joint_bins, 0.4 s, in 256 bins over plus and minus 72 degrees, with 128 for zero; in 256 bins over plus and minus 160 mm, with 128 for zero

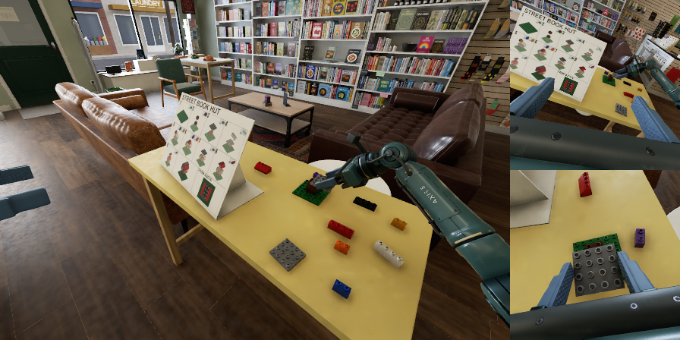R joints 52 34 -33 74 -105 68 -35, 647 -204 71, 47 57 -68, 77 -64 0, 63. L joints 8 33 57 142 -80 91 1, 325 306 288, 78 -60 -18, -58 -80 13, 110. Torso joints 264. Base. Camera 118 2 452, 84 2 -55, 3 -100 0

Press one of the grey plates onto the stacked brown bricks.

134 120 124 117 125 126 127 123 128 128 128 128 128 128 128 255 128 128 128 128
